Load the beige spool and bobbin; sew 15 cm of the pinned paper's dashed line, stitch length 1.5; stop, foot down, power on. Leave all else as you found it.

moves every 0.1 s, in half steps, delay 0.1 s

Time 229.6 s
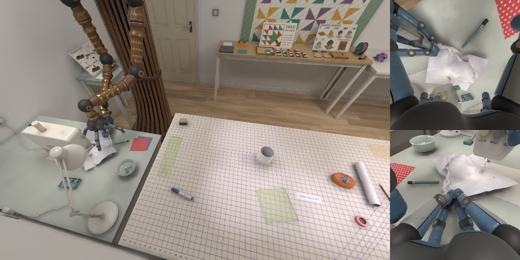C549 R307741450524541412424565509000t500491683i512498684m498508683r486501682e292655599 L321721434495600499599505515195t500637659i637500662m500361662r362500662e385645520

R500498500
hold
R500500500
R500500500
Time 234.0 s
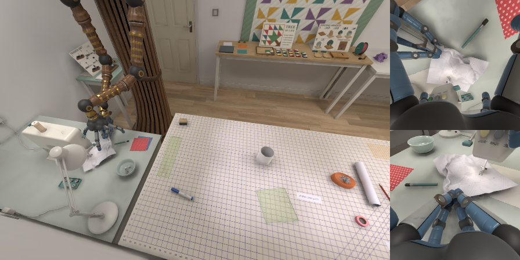C549 R307742447523541412425565510000t500491683i512498684m498508683r486501682e291655597 L321721434495600499599505515195t500637659i636500662m500361662r362500662e385645520

R500498500
hold
hold
hold
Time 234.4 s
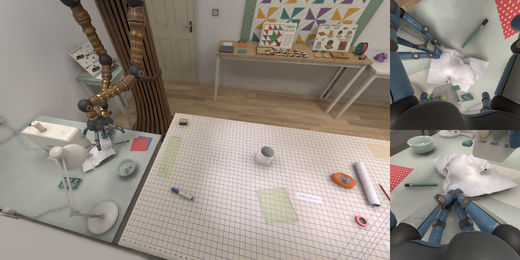C549 R307742447523541412425565510000t500491683i512498684m498508683r486501682e291655596 L321721434495600499599505515195t500637659i636500662m500361662r362500662e385645520

hold
hold
hold
hold
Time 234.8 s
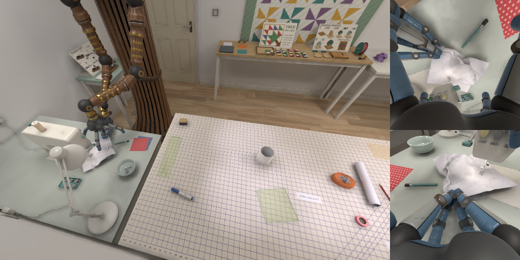C549 R307742447523541412425565510000t500491683i512498684m498508683r486501682e291655596 L321721434495600499599505515195t500637659i636500662m500361662r362500662e385645520

hold
R502498500
R502500500500502502500
hold
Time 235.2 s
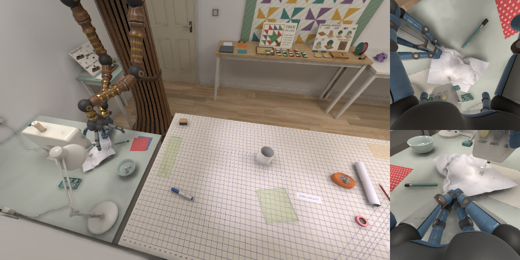C549 R307742447523541412425565510000t500491683i512498684m498508683r486501682e291655596 L321721434495600499599505515195t500637659i636500662m500361662r362500662e385645520

R502500500
Li502499499
R500498500 Li503499499
R500498500
